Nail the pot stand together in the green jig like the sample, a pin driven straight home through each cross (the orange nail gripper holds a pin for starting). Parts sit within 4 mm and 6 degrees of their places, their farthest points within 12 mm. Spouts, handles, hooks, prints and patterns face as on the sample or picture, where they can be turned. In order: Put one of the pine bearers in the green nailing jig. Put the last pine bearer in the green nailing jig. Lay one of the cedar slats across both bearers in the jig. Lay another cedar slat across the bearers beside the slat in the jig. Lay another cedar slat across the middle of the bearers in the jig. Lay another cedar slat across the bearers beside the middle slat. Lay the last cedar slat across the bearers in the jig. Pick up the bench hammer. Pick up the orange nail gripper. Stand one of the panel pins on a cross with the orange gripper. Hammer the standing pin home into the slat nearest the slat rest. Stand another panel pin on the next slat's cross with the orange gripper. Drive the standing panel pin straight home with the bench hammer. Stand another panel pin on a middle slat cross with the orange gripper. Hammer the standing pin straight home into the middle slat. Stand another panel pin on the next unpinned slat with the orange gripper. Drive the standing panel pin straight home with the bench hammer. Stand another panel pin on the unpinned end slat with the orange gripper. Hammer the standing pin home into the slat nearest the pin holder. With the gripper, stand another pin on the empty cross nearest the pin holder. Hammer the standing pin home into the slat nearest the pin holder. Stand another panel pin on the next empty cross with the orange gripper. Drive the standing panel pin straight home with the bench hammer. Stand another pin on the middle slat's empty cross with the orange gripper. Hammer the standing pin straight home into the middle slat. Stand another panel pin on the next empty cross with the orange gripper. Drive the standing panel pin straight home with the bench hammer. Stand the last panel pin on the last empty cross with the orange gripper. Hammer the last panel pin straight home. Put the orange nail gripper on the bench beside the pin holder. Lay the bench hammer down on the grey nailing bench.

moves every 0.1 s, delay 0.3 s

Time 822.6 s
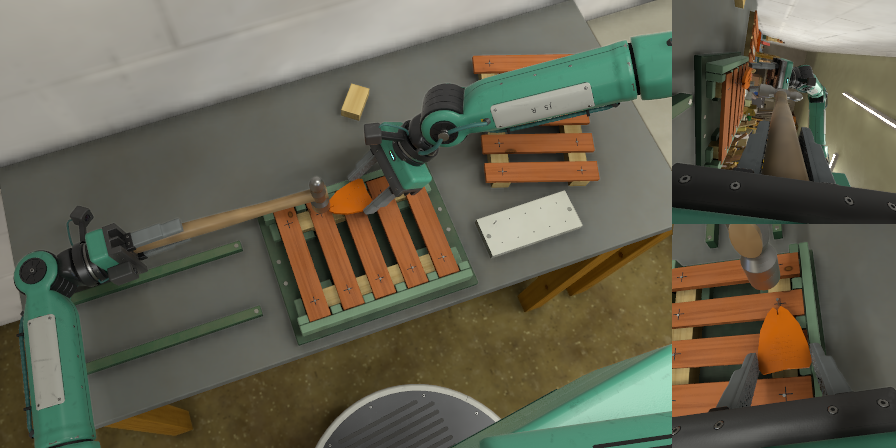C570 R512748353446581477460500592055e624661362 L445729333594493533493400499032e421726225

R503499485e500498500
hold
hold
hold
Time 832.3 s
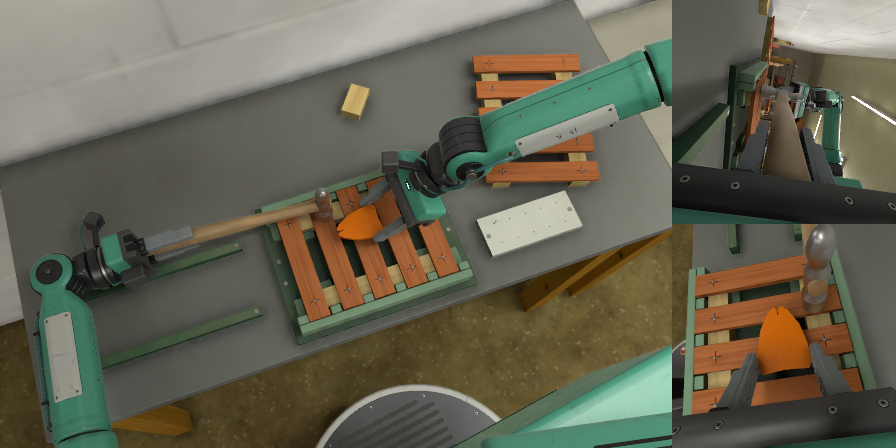C570 R515747342443579479467501594055e627656361 L446739335594495533495400500032e425729229

L495487498501500495500e501501501
L507442501506500482500e507506502
L499475497504501493500e502500503
L491517494499500503500e498497503
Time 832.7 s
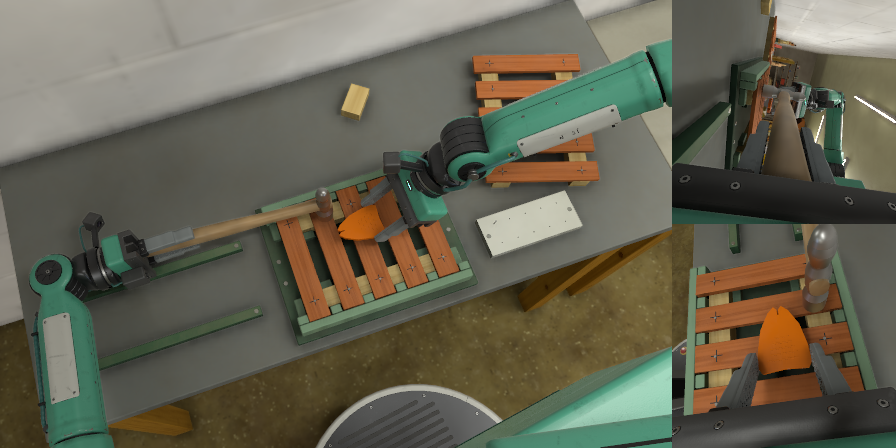C570 R516747342443579479467501594055e627656361 L445740334594497533497400500032e423728228

L492515497e499498503
Le503502504
Le504502504
Le503502504
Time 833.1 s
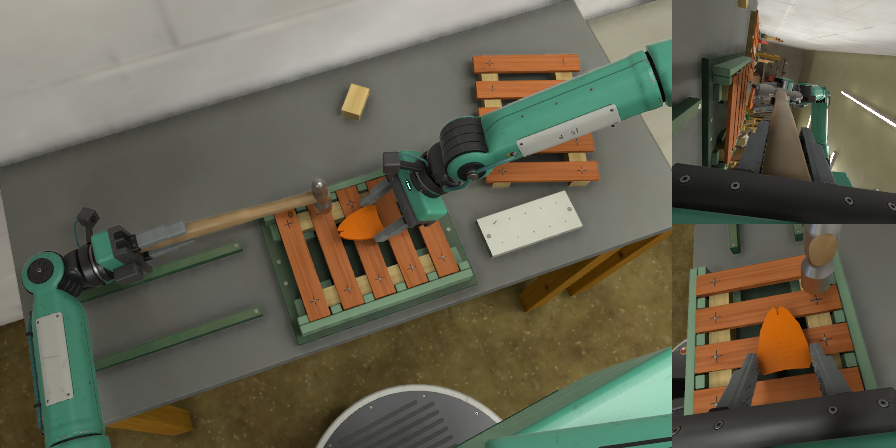C570 R516747341443579479467501594055e627656361 L445733334594492533492400498032e423728227

Le503501504
Le503502504
Le503502504
R503499499 L499497498e503501504
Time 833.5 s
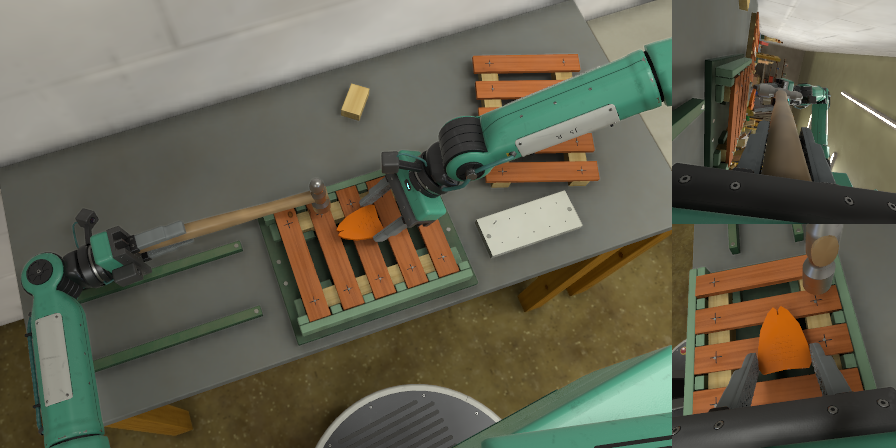C570 R516747341443579479467501594055e627656361 L445733334594491533491400498032e423728227

R513499501 L493493496e500498503
R526499502500501500500 L485489494e497496502
R540499503 L478484491501500497500e493494502
R549498504500501501500 L475482490e492493501
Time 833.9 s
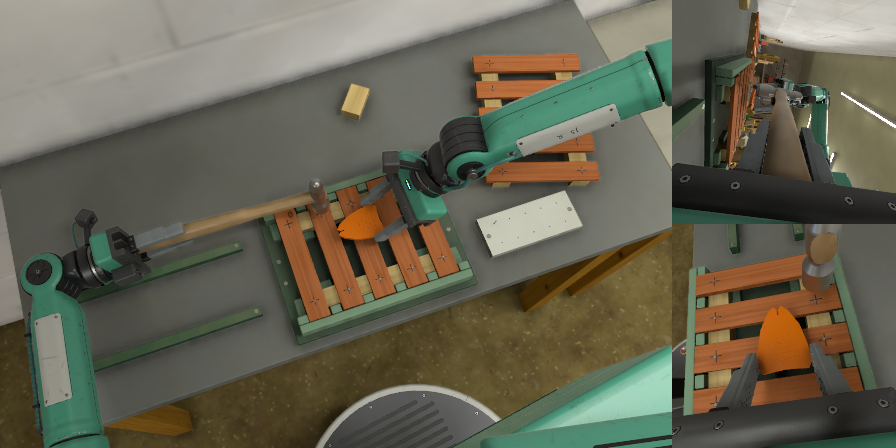C570 R516747342443579479467501594055e627656361 L444733333594491533491400498032e423728227

R554498505500502501500 L477484491e494493502
R556498505 L483488493501499497500e496495502
R556498505500501500500 L492493496e499498503
R555499505500501500500 Le502501504
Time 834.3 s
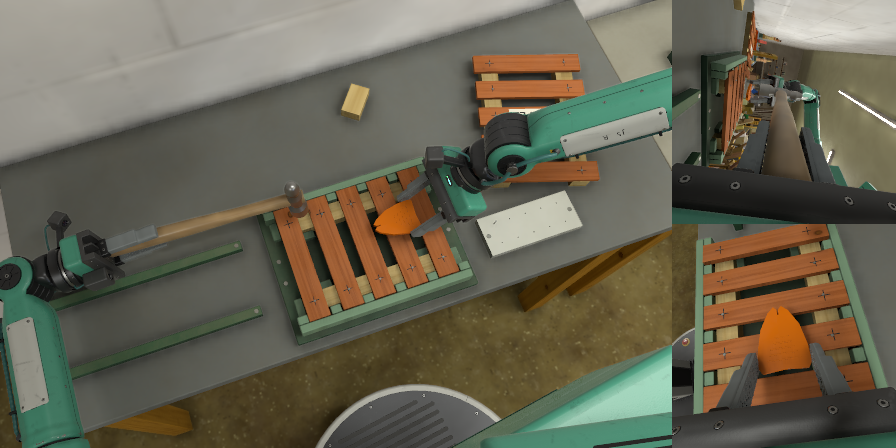C570 R534747344442579480468501595055e643656355 L434728330594491532491400498032e419724226

R555499505500501500500 L500497499501500497500
R556498505500501501500
R555498505500501501500
R552500505500501500500
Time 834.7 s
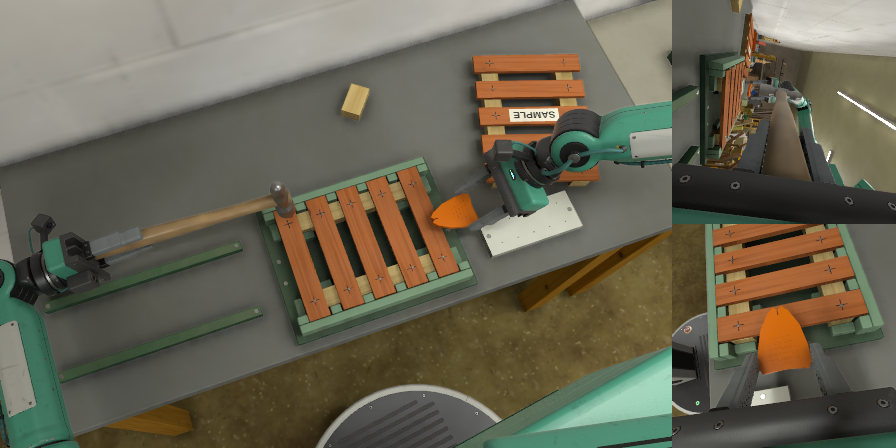C570 R557746346441578481470500595055e666656340 L431726329594491533491400498032e418723226

R543510505500501500500
R532521505
R518525503
R509523501
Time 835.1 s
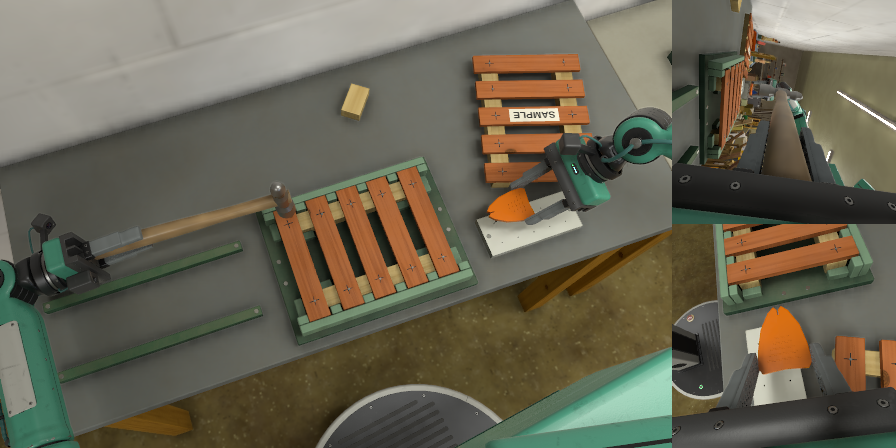C570 R580746349439578482472500596055e683657321 L431726329594491533491400498032e418723226

R503513500
hold
R500499498
hold
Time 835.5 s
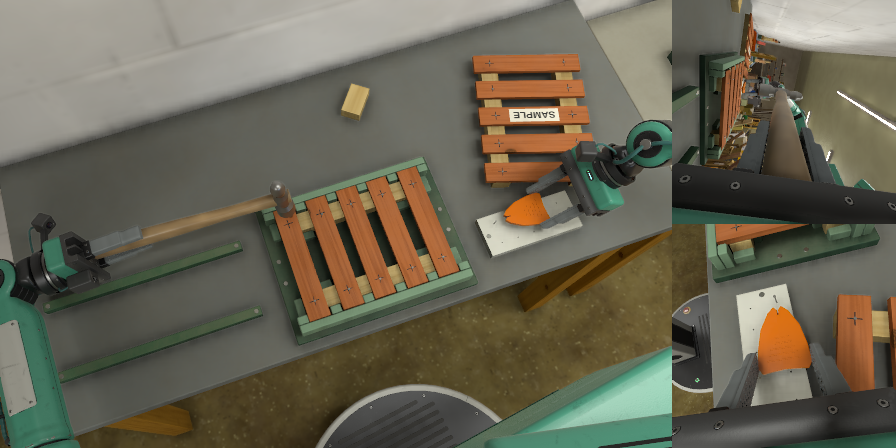C570 R587757350439577482472500596055e684658319 L431726329594491533491400498032e418723226

hold
hold
R499499499 L500498499
hold
R499499499
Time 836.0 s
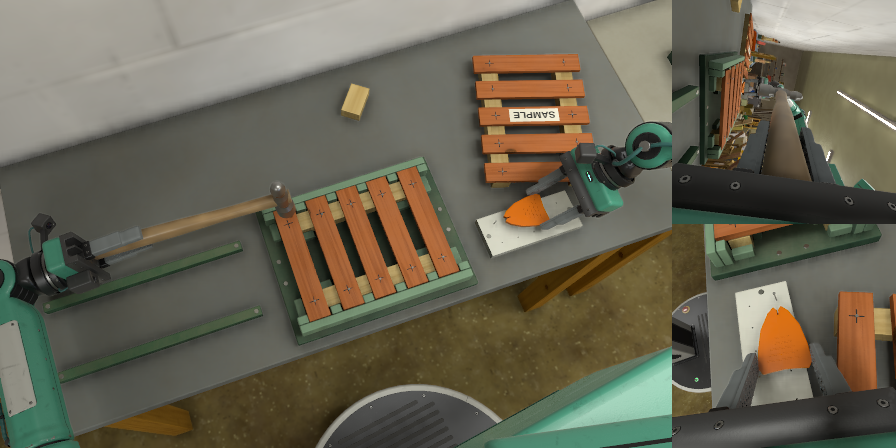C570 R587757350439577483472500596055e684658320 L431726329594491533491400498032e418723226

hold
hold
hold
R492499496500500496500
R485499494501500493500
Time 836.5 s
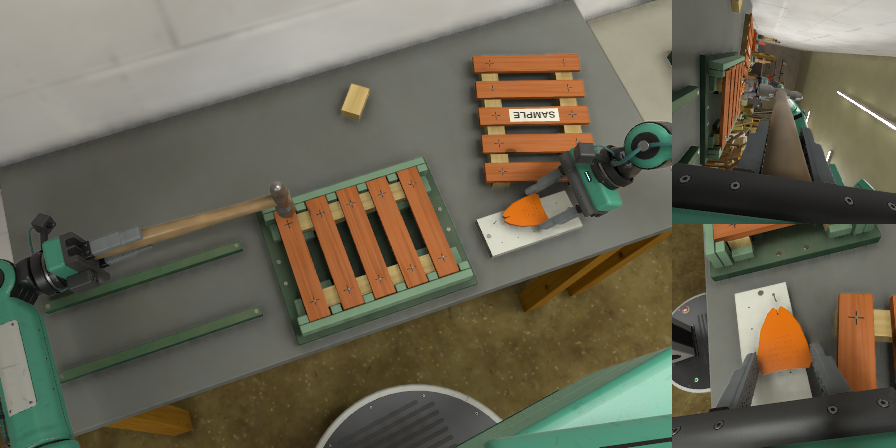C570 R587757350439577483472500596055e684658320 L431726329594491533491400498032e418723226

R483500494
R487500495
R493499497
R497499498 L500497498
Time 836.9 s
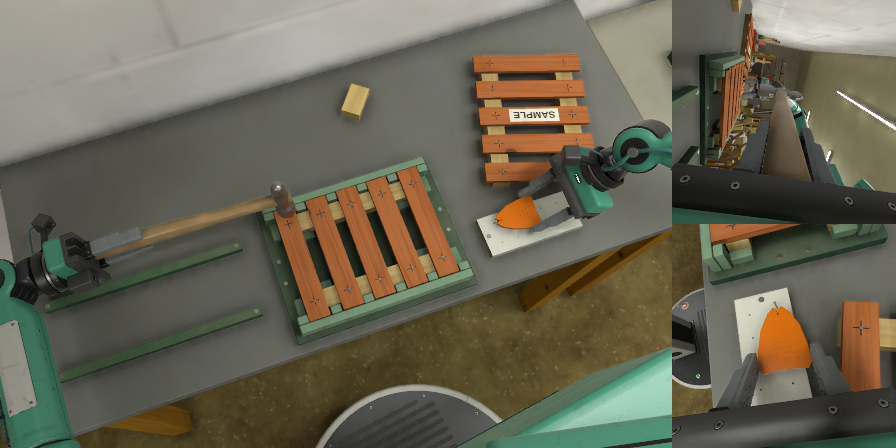C570 R583757349444581483472501596055e682658323 L431726329594491533491400498032e418723226

R501500498500500503500
R501501497499500506500
R504501498499500505500
R505500500499500503500
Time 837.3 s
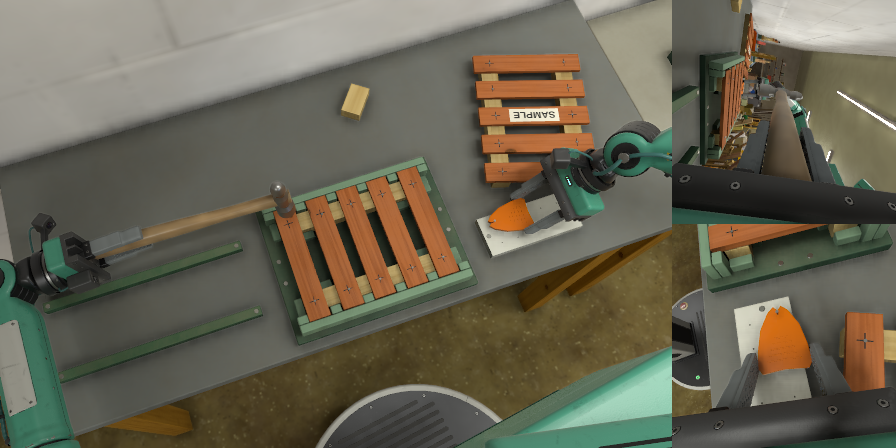C570 R581757348444581483472501596055e680658325 L431726329594491533491400498032e418723226

R503500501
R500499502
R497499501
R495498500501500499500
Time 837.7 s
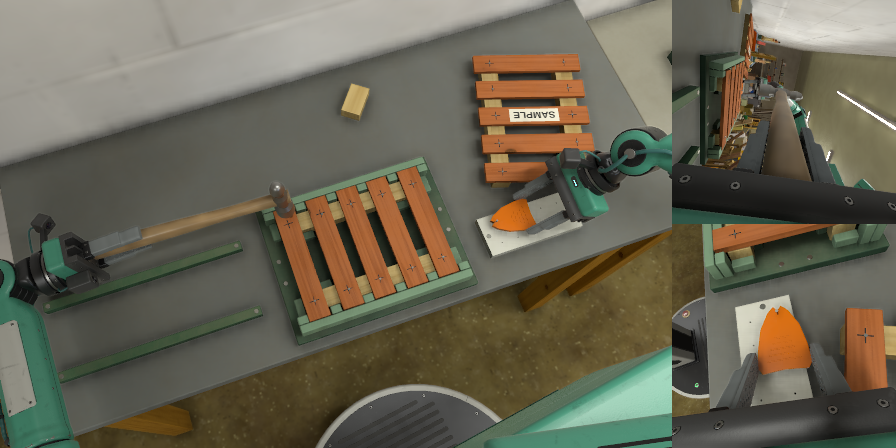C570 R582758348439577482473501596055e681659323 L430726329594490533491400498032e418723226

R496498498501501499500
R498498496
R501499497
R503499498500500502500
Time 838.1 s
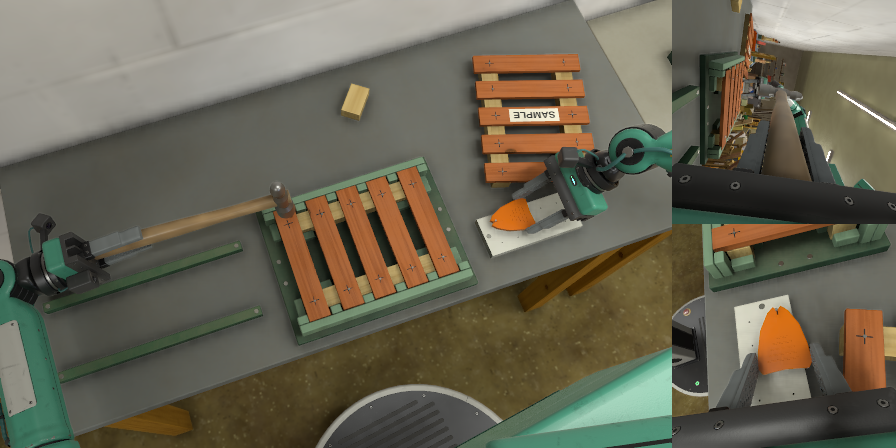C570 R581758349440578482472501596055e681659324 L431726329594491533491400498032e418723226

R504499500
R503499501
R503499501500500500500
hold
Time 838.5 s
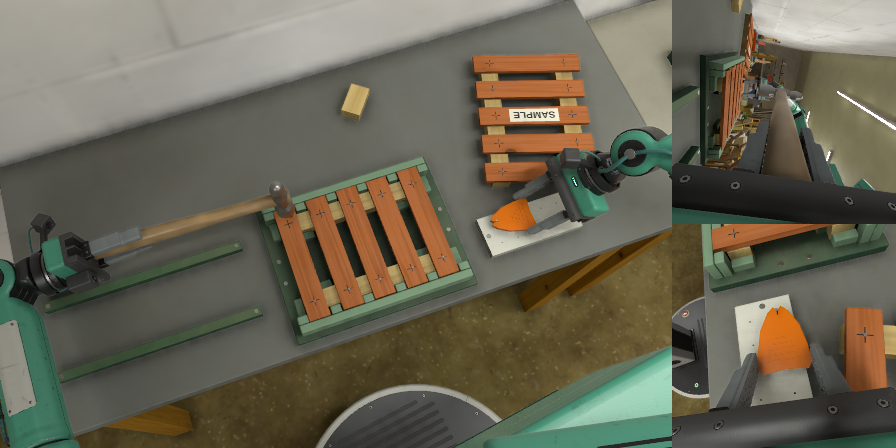C570 R582758349439577483473500596055e681659323 L430726329594490533491400498032e418723226

hold
R502499500
R501497499
R500492499
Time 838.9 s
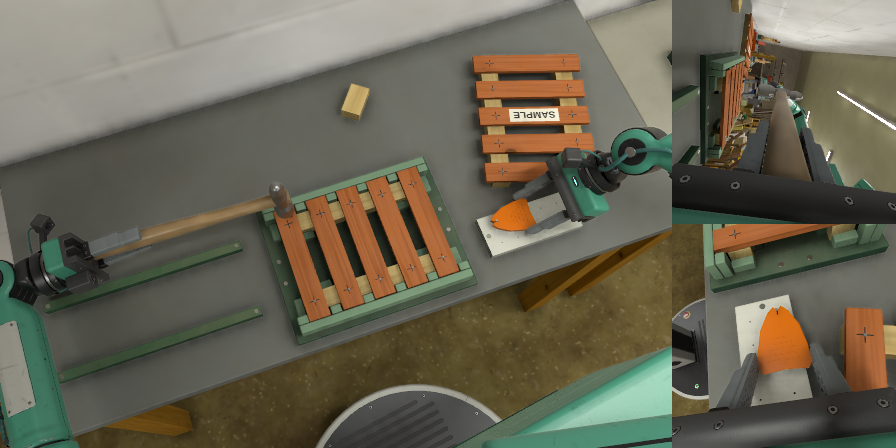C570 R582758349438576482473500596055e681659323 L430726329594490533491400498032e418723226

R500485499
R500477499
R496473499
R481478500
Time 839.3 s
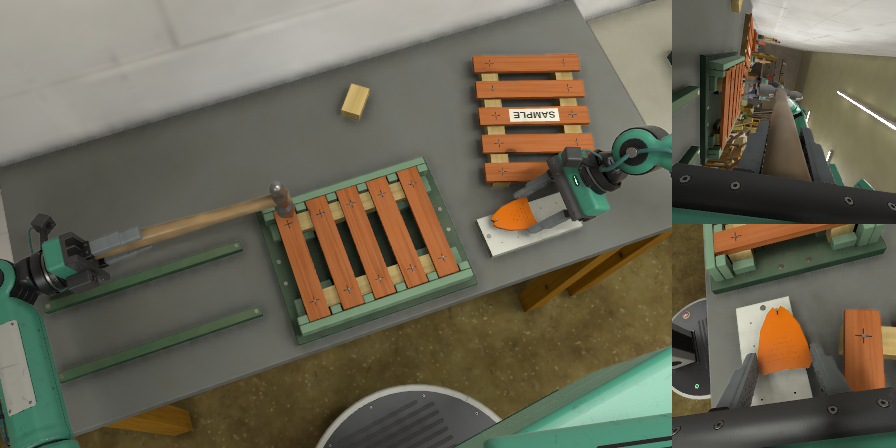C570 R582756349439577482473500596055e682659323 L430726329594491533491400498032e418723226

R465488500500499500500
R453495500
R448497500500499500500e465502542
R447498500e460500543
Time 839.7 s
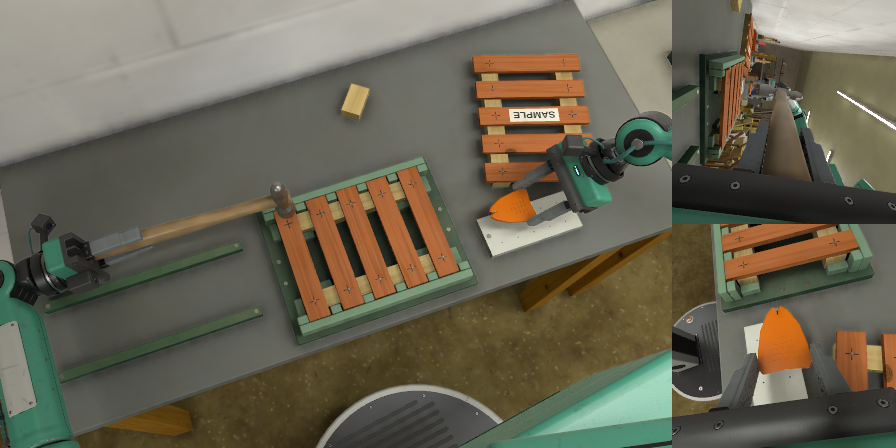C570 R577747349439577482473500596055e683657320 L431726329594491533491400498032e418723226

R448498500500499501500e456500541
R449499499e455501537
R449499500501499500500
R448499500
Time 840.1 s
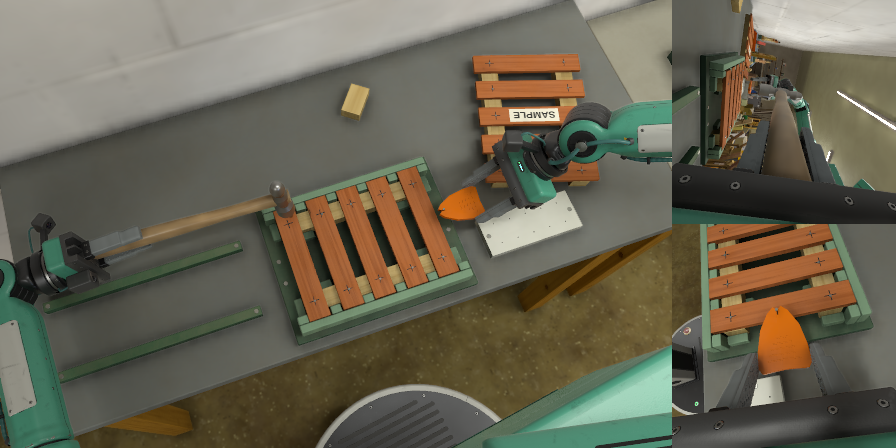C570 R555747350439577481471501596055e669658337 L430726329594491533491400498032e418723226

R448499500500499500500
R448498499
R449498500e449501521
R451498500501499501500e448499518
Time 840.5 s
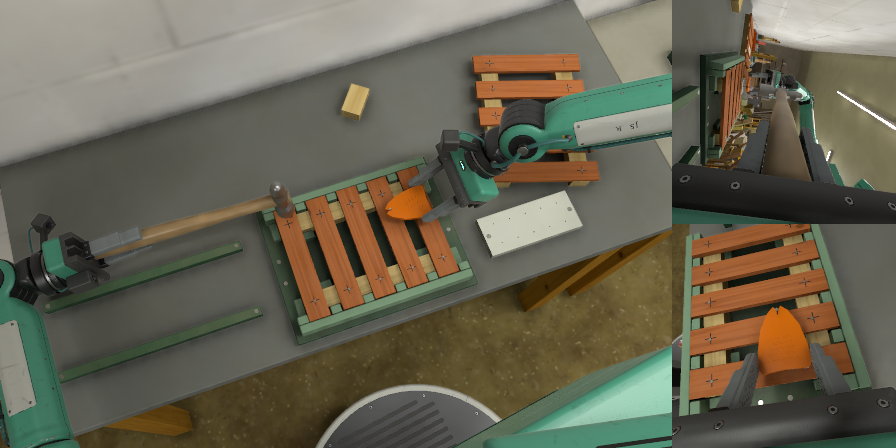C570 R533747350440577480470501595055e650658352 L430726329594491533491400498032e418723226

R454499500e452501514
R464499500e464506508
R475498500e475504505 Le503497506
R489499499
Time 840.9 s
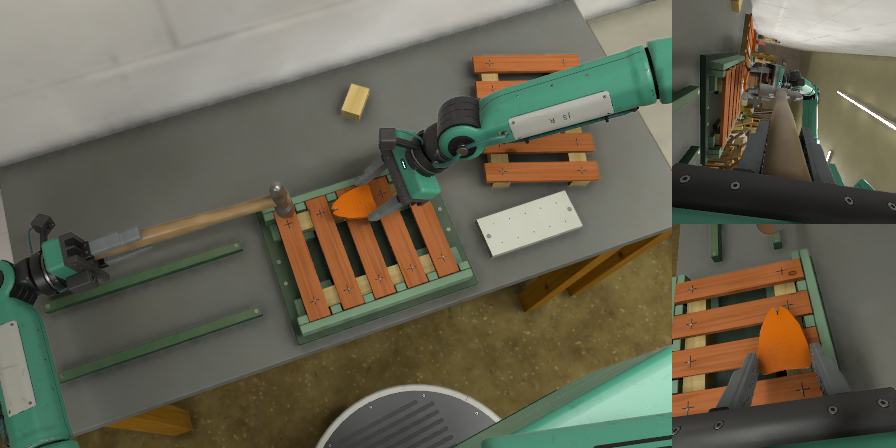C570 R511747350440577479468500595055e628658361 L430727329594491533491400498032e418723226

R497500499500500500500
hold
hold
hold
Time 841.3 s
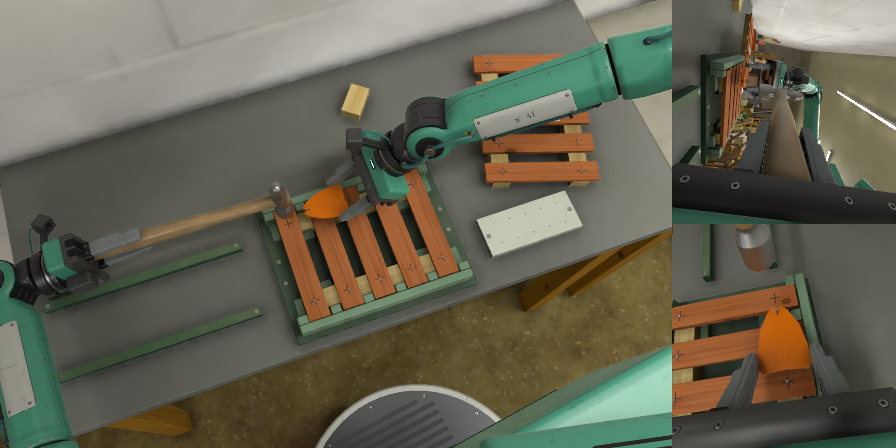C570 R501747351440577480468500595055e617659364 L430727329594490533491400498032e418723226

hold
R502499499 L502497499
R503499499
hold
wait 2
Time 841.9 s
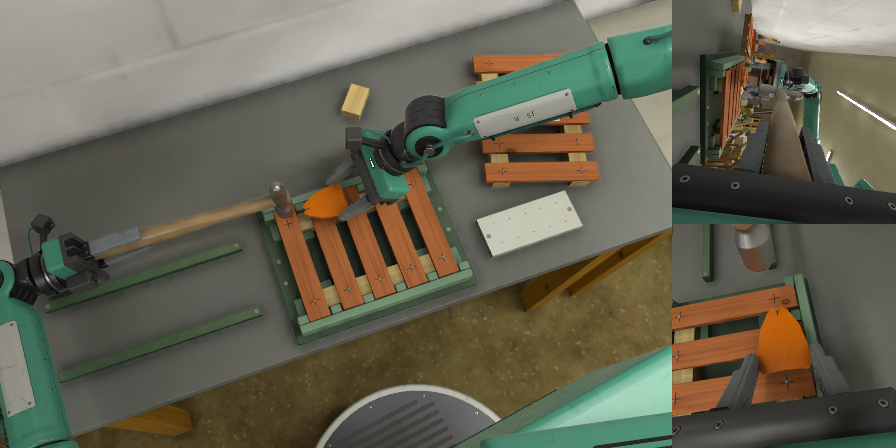C570 R501747351440577479468500595055e617659364 L430726329594490533491400498032e418723226

R492499495501500499500 L502499499
R484499491501500497500 L503501499500500498500
R480500489502500496500 L502501498
R482502490502500496500
R489503494
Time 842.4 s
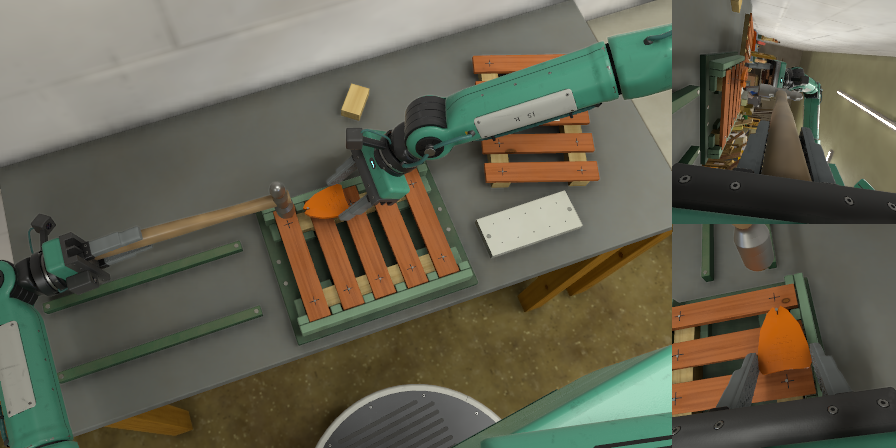C570 R501747350440577480468500595055e615659364 L431726329594490533491400498032e418723226

R497504497
R502503498
R502501499
hold
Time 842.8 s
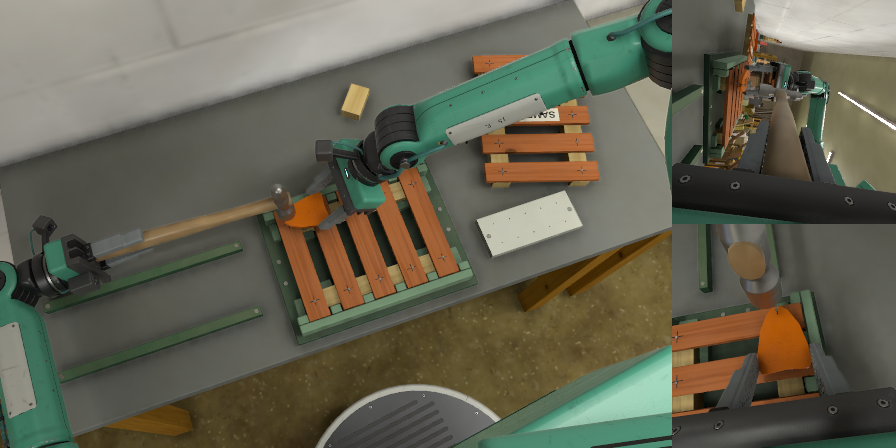C570 R493748347444581481468500595055e604656365 L431728329594491533491400499032e418723225

hold
L508478502503500491500
L515459504506500486500
L517450504507501483500
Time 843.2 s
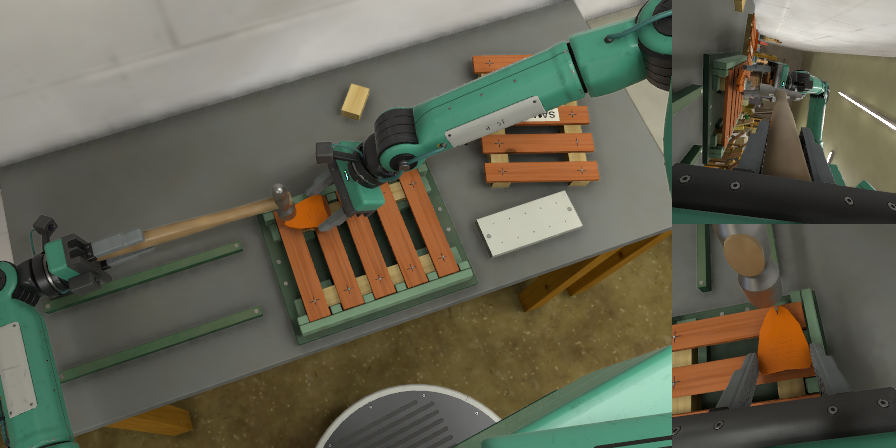C570 R493749347444581481468500595055e604657365 L431727329594491533491400499032e418723225

L512466502504501488500
L495546498495500513500
L480609493489500532500
L494528496497500507500e494495501
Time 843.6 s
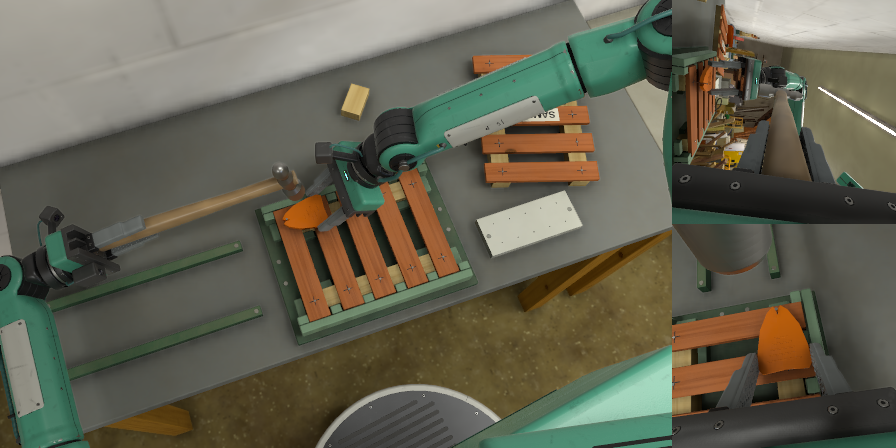C570 R493749347444581481468500595055e604657365 L435714330592476532477403493032e421726226

L515415504509500473500e506506499
L507471500503500494500e499499499
L486572491493501521500e495492507
L488543494495500512500e495495502
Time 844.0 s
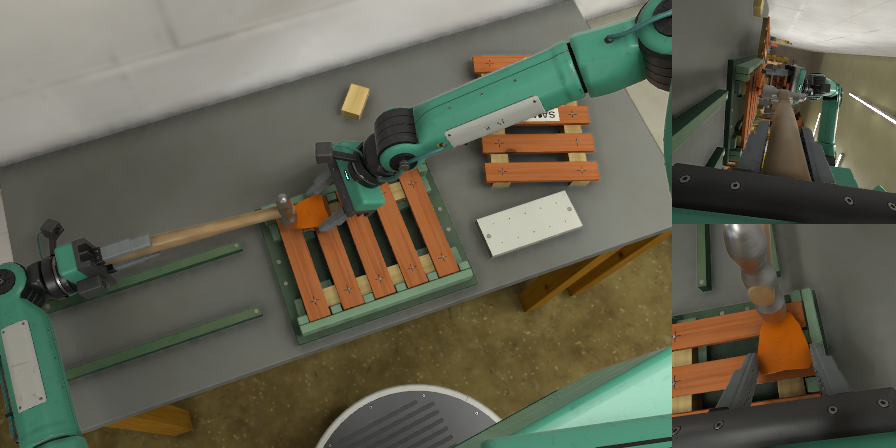C570 R493749347444581481468500595055e604657365 L432733330594493533493400499032e420724227

L504443501506500483500e505504501
R499500499500500500500 L507450500504500488500e502503498
L494497494501501499500e499498504
L491518495499500504500e498497505
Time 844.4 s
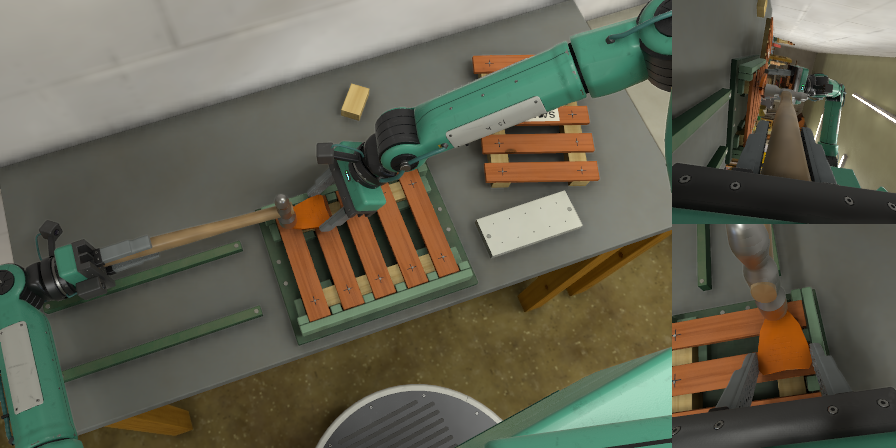C570 R494749347444581481468500595055e604657365 L431735329594495533495400500032e418723227

Le502500505
hold
hold
hold
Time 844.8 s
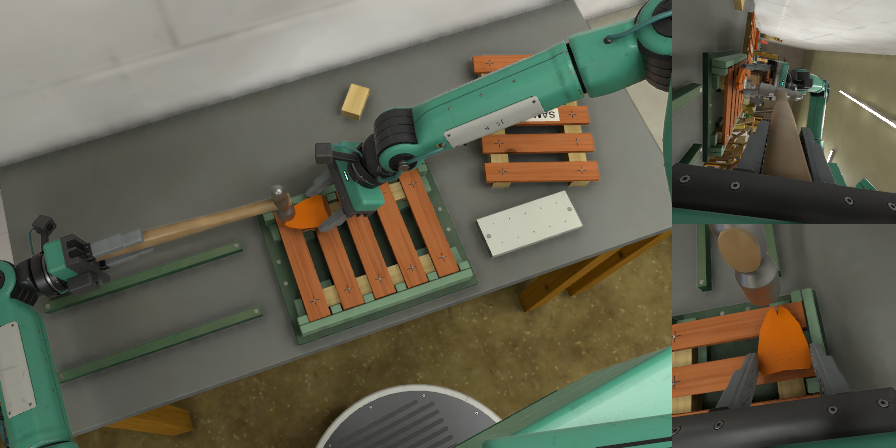C570 R493749347444581481467500595055e604657365 L430727328594492532493400498032e417723225

hold
hold
L510478502503500491500
L518458504505500485500
L520449504506500483500
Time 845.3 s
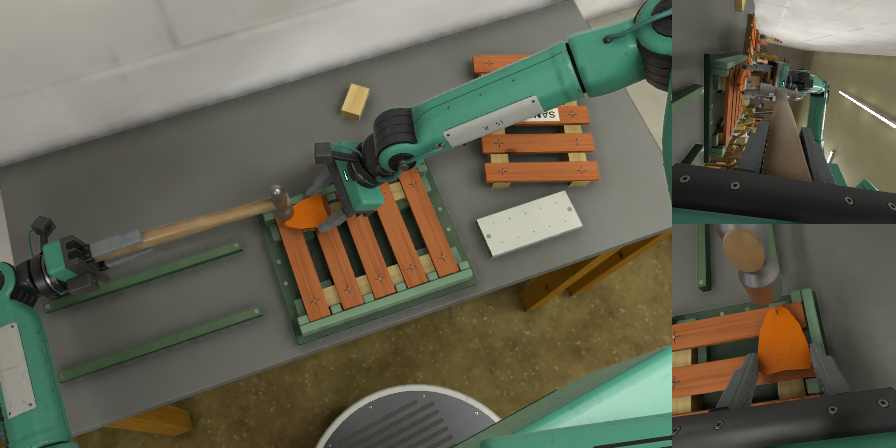C570 R493749347444581481468500595055e604657365 L430727328594492533492400498032e418723225

L513466502504501489500
L495546498496501513500
L480608493489500531500e487486506
L494528497497499506500e495495500
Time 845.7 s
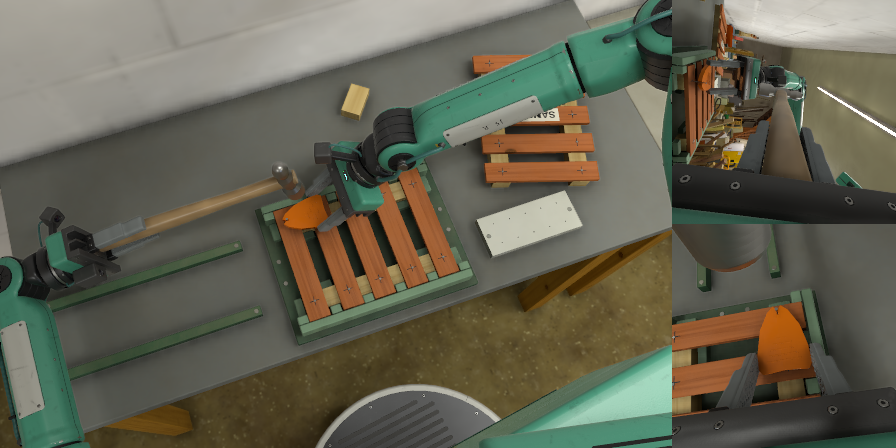C570 R493749347444581481468500595055e604657365 L436714330592476532477403493032e421726225

R500499499500500499500 L514415503509500473500e510509501
L508470501503501494500e502501502
L486572492493501521500e495492506
L489543494495500512500e495495502
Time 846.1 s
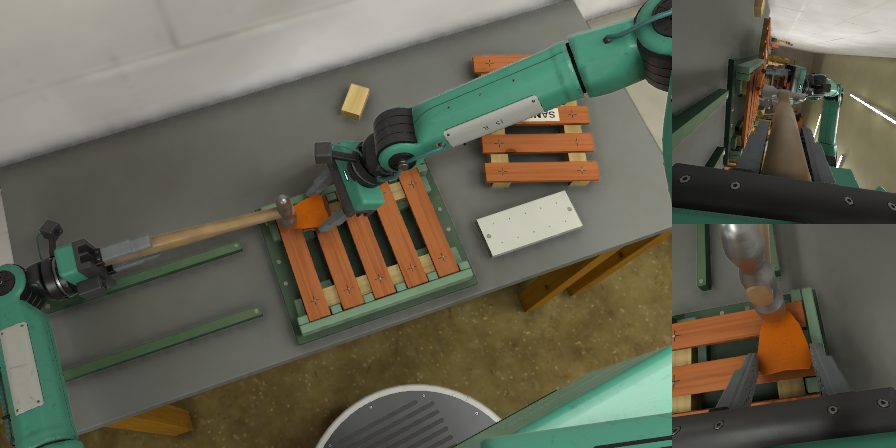C570 R493749347445581481467500595055e604657365 L432733329594493533493400499032e419724226

R498500499500500499500 L504444501506500483500e505504500
L507450500504500488500e502503498
L494498494501501499500e499498504
L491519495498500504500e498497504
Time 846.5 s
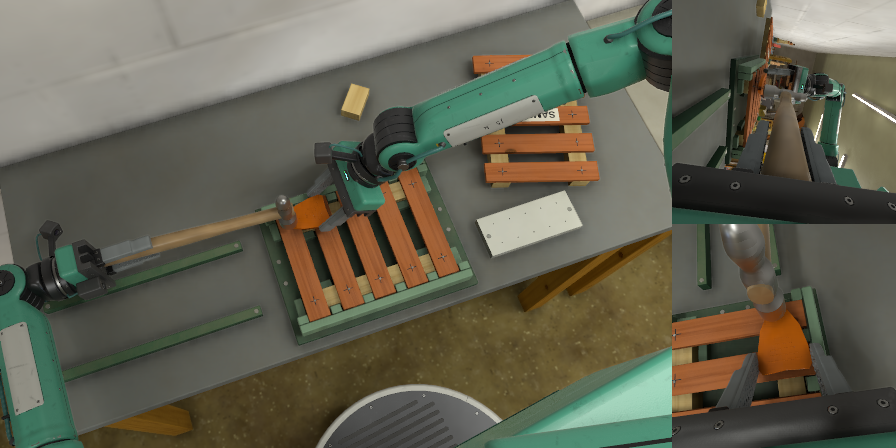C570 R494749347446582480467501594055e604657365 L431735329594495533495400500032e419724226

Le502500504
hold
hold
R502499499
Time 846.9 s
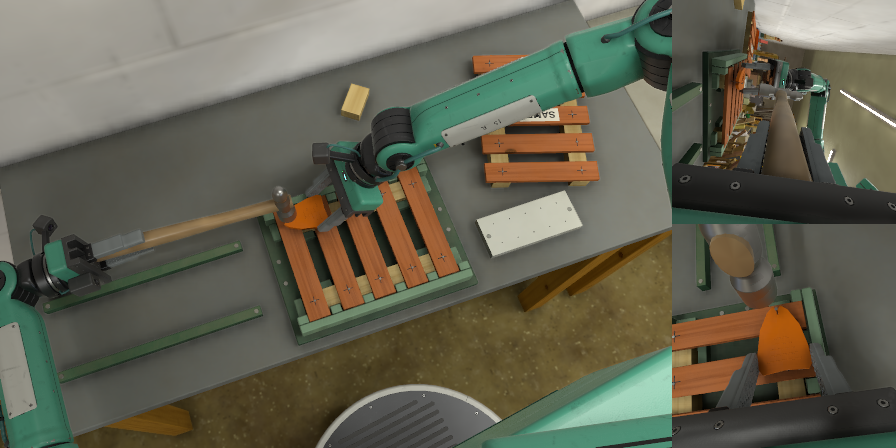C570 R493749347446582481467501595055e603657365 L431727328594493532493400499032e417723225

R502499499501500499500
R501499499
hold
L502495500
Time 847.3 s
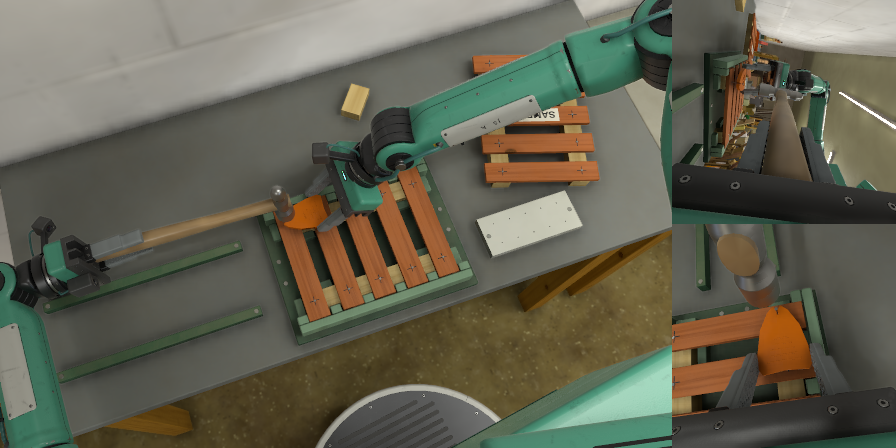C570 R493749347446582481468501595055e603657365 L431727328594492533492400499032e418723225

L508480502503500492500
L515462505505500486500
L518453505506500483500
L514462504505501487500
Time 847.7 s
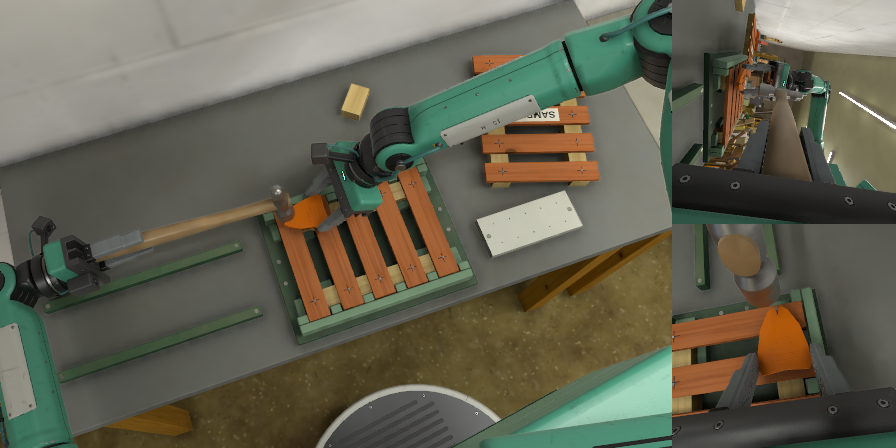C570 R493749347446582481468500595055e602656365 L431727328594492533492400499032e418723225

L497538498497501510500
L480610493489500532500e487486506
L492541496495499511500e493493500
L514416504509500474500e509508501
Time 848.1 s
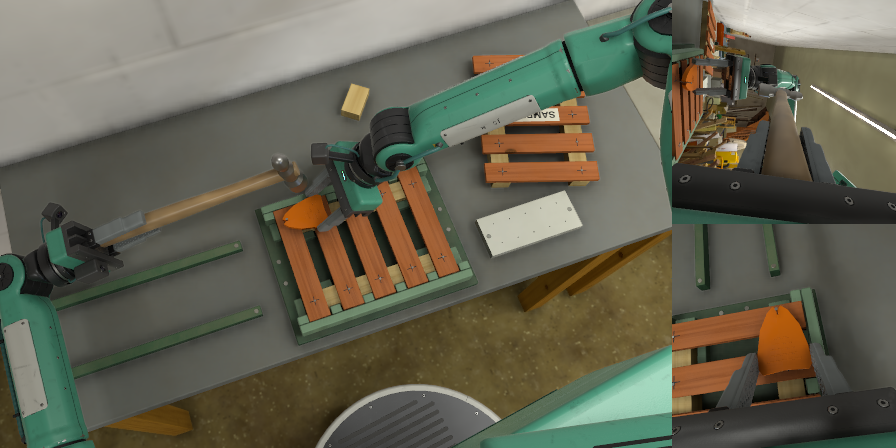C570 R493749347446582481468500595055e602656365 L437712330591473532474404492032e422727226

L511462501503500492500e502502500
L487569491493501520500e494493506
L487551493494500514500e495495503
R498500499500500499500 L502450500506500485500e504504502
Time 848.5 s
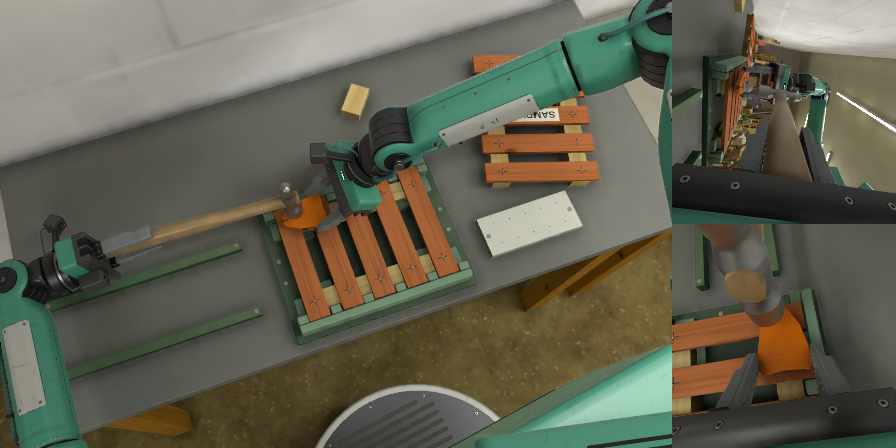C570 R492749347446582481467500595055e603656365 L435721331593483533484401496032e420725226

L507446501e502502499
L495491495502501497500e500498505
L491519495498500504500e498497505
Le501500504
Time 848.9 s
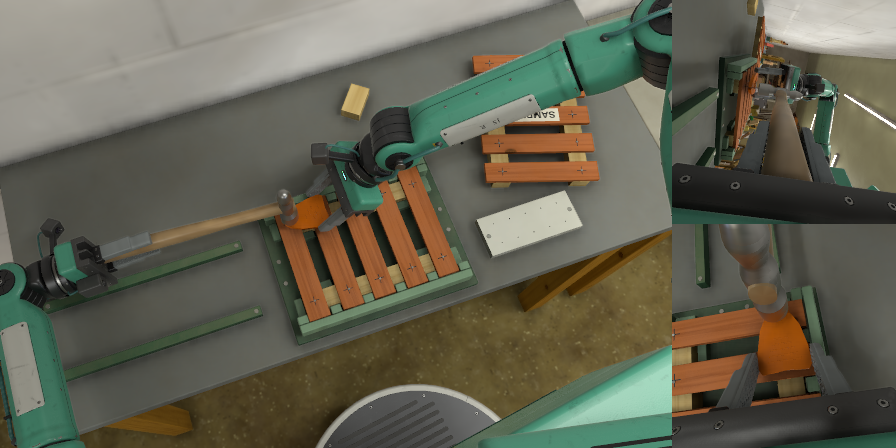C570 R493749347447583481467501595055e602656365 L433728330594491533491400498032e419724225

hold
R502499499
hold
hold
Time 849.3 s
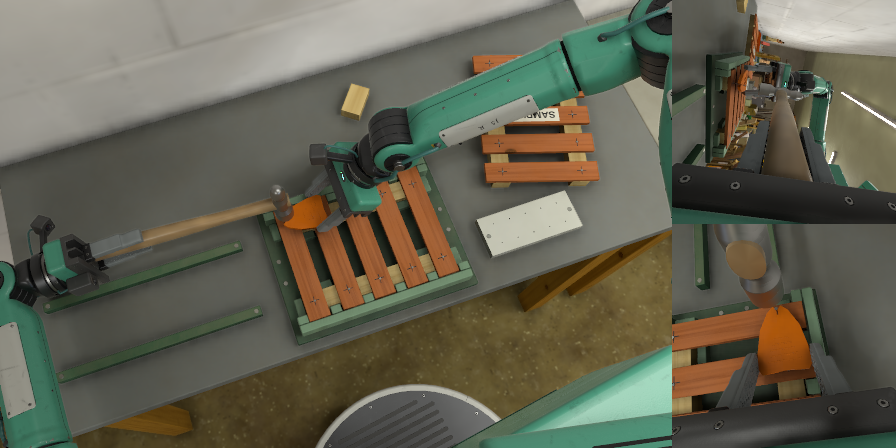C570 R493749347447583481467500595055e602656365 L430728328594493533493400498032e418723225

hold
L509477501503500491500
L517457503505500485500
L519448504506501482500
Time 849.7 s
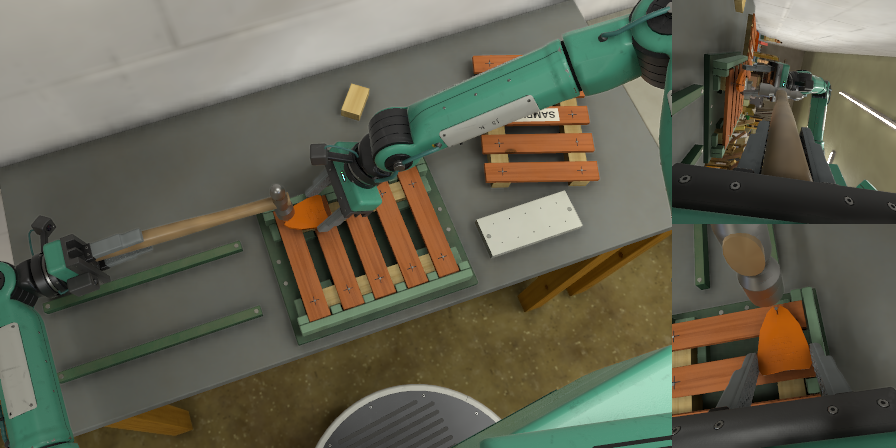C570 R493749347447583481468500595055e602656365 L431727328594492533492400498032e418723225

L514467503504501488500
L495546498496500513500
L480608493489500532500
L493526497497500507500e494494501
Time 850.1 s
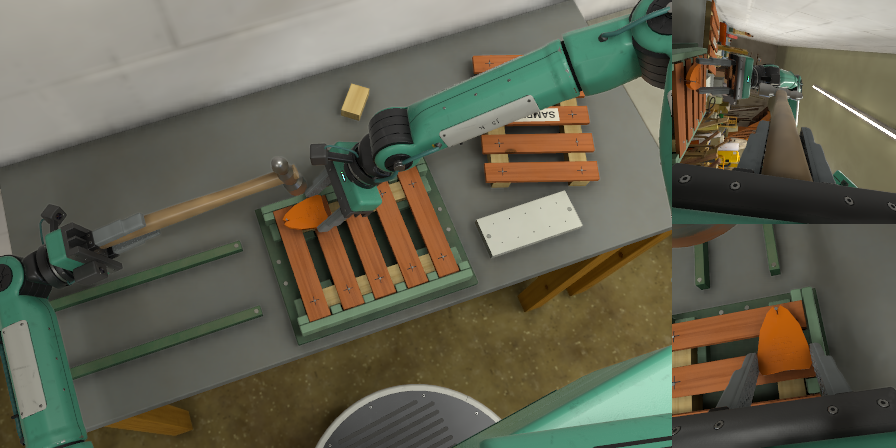C570 R493749347447583481468500595055e602656365 L436712330591474531475404493032e421726225

L515415504510500472500e508507501
L508472500503500494500
L485575491492501521500
L488543494495500512500
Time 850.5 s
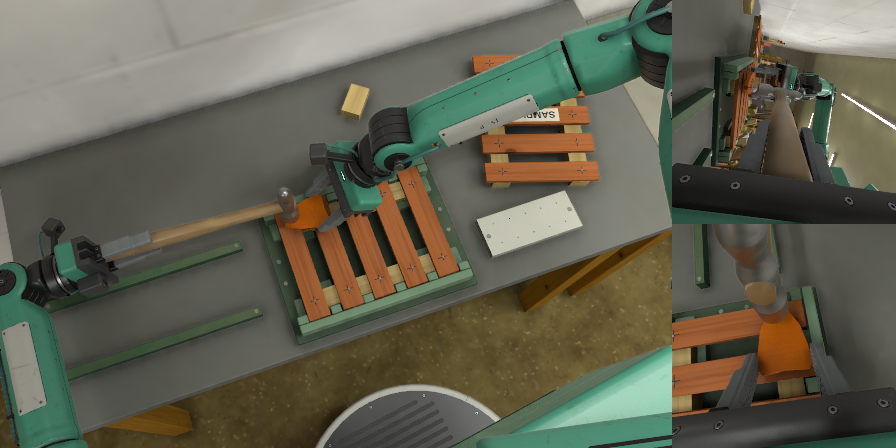C570 R493749347448583481467501594055e602656365 L434726330594488533488401498032e420725226

L503446501507500483500
L505451499505500487500
L494498494501501498500
R499500499 L490519495498500504500
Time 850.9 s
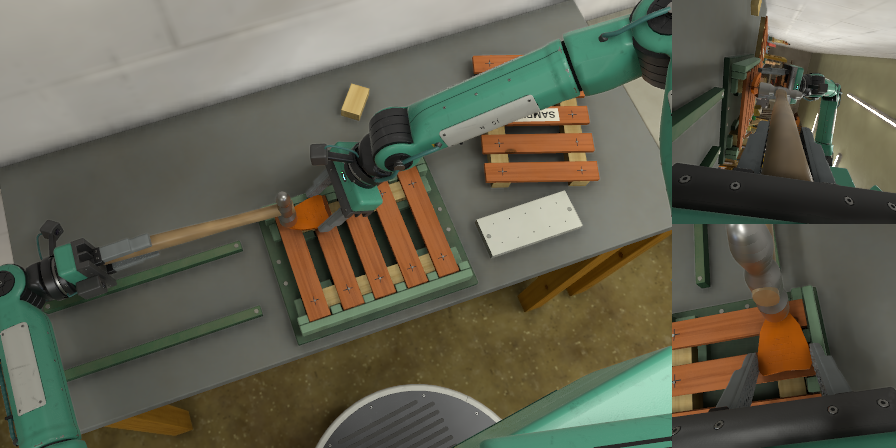C570 R493749347448583481467501594055e602656365 L432731329594494533494400500032e419724226

hold
L501498499
R499499499500501500500
hold
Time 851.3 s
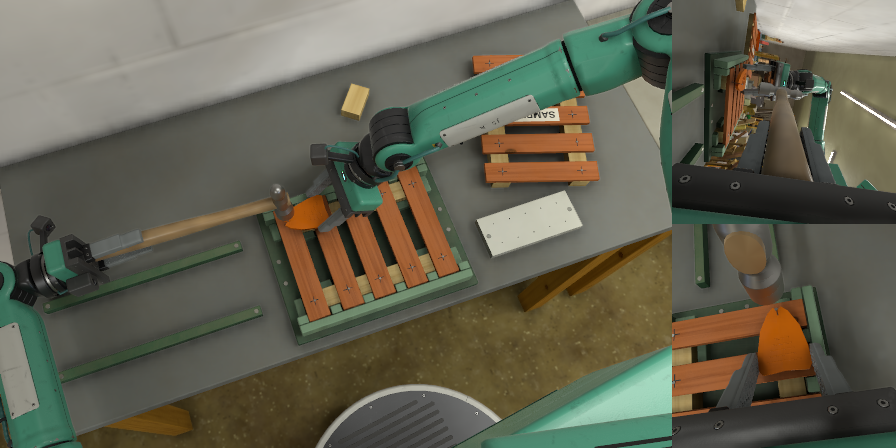C570 R493749347447583481467501594055e602656365 L430727328594493533493400499032e419724226

hold
R500501499499500503500
R500501499498500505500
R500501499
